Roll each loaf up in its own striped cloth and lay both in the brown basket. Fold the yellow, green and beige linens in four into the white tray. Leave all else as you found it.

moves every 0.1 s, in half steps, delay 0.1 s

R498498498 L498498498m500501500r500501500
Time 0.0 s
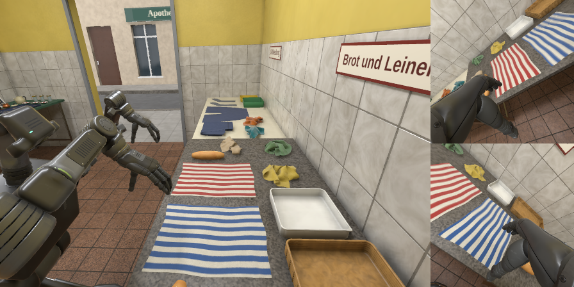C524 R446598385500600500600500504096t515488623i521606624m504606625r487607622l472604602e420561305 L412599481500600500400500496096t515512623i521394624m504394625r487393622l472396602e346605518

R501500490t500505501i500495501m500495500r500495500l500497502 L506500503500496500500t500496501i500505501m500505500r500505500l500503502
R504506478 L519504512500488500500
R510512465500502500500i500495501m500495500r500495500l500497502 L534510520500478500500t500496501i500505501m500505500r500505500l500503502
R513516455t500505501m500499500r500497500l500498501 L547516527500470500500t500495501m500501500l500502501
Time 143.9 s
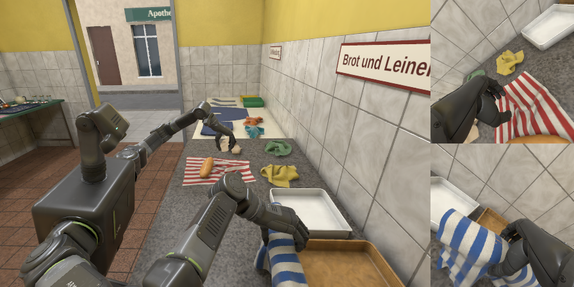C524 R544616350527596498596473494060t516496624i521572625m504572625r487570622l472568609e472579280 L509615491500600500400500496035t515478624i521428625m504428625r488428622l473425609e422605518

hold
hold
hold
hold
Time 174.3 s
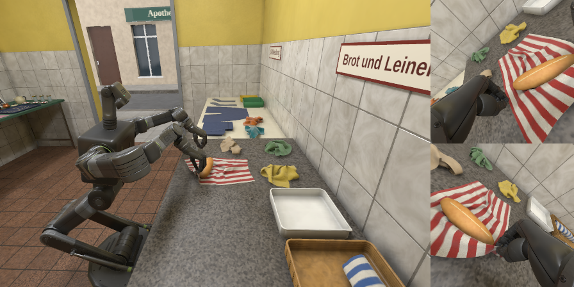C524 R478632471500600501600500500000t514540625i521550625m503549625r487547622l472549610e432581394 L476630527500600500400500500000t515453623i522447627m504451625r487450621l473447609e430600601

Lt500504500i499503499
R500498500 L500498500m499498501
L498498500502498500500t500501499
Lt500498499m500499500
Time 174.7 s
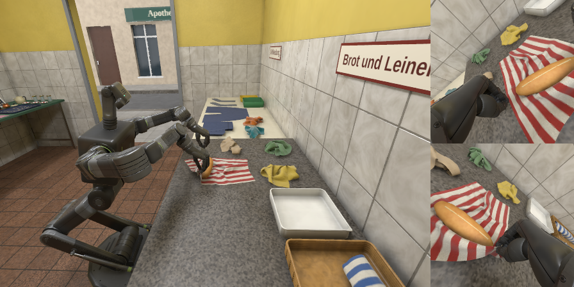C524 R480632471500600501600500500000t514540625i521550625m503549625r487547622l472549610e433581394 L478630527500600500400500500000t514457623i522449626m503450625r487450621l473447609e430600601

L498498500500500500500
L496498500t501499500i501498501m500499500r500498501l499499500
L490498499t501511501i501487502m499490501r499487502l498489502
L484500498500498500500t501528502i502471503m498471503r500476501l498475502
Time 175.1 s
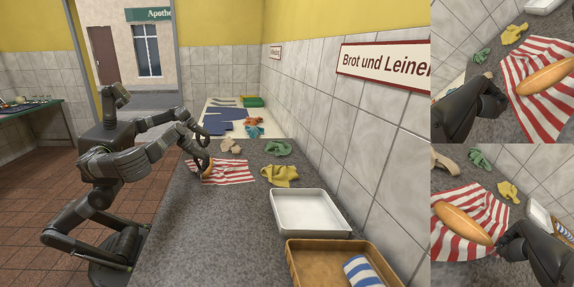C524 R480632471500600501600500500000t514540625i521550625m503549625r487547622l472549610e433581394 L478630527500600500400500500000t513457623i522448626m503448625r487448622l472446609e430599601

L478500496500496500500t500533500i500472500m500471500r500473500l501473500
L472502495i499481499m501481499r501483499l501481499
L470502495500496500500t500512499i498489497m502490498r501489499l502488498
L472504495i499495498r500493499
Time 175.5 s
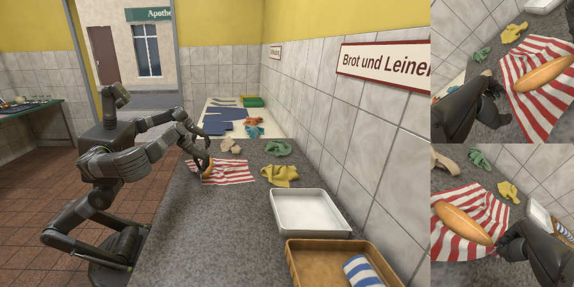C524 R480632471500600501600500500000t514540625i521550625m503549625r487547622l472549610e433581394 L473631526500600500400500498055t514489624i522419627m503419626r487421622l472417610e430600601

L475506493500496500500
L475508493500496500500
L475510493500496500500t501499501
L475512493500496500500
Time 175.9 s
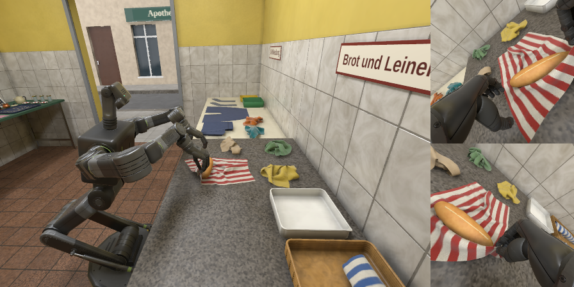C524 R480632471500600501600500500000t514540625i521550625m503549625r487547622l472549610e433581394 L468632524500600500400500495062t514492624i521415625m504415626r487415622l473413609e431600600

L477516493t501499500
L481518494500498500500m500501500
L485520494500498500500
L487520494500498500500
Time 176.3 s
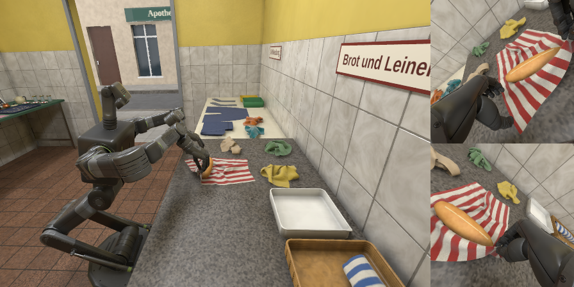C524 R480632471500600501600500500000t514540625i521550625m503549625r487547622l472549610e433581394 L464636523500600500400500492060t515491624i521415625m504415626r487415622l473413609e432602599

L489520495500498500500
L492518495
L494514497
L496508500
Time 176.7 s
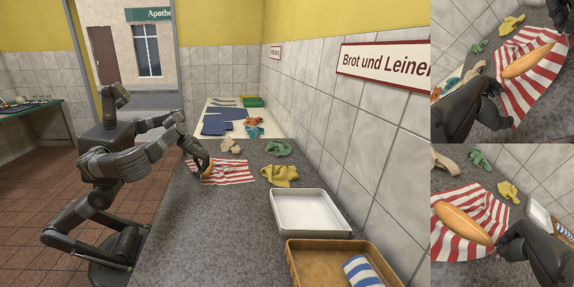C524 R480632471500600501600500500000t514540625i521550625m503549625r487547622l472549610e433581394 L462641522500600500400500491060t515491624i521415625m504416626r487415622l473413609e432604598

hold
hold
hold
L498508500e500500500
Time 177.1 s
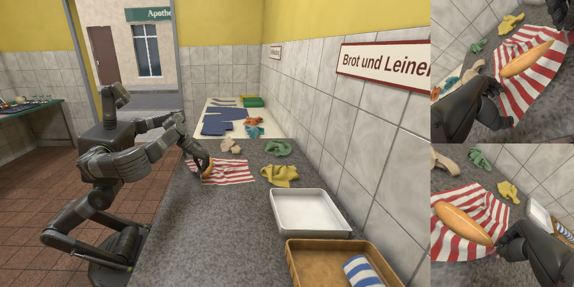C524 R480632471500600501600500500000t514540625i521550625m503549625r487547622l472549610e433581394 L462642522500600500400500491060t515491624i521415625m504416626r487415622l473413609e432605598

L498516500e500506500
L498520500e500508500
Re500494504 L498520500
L498512500
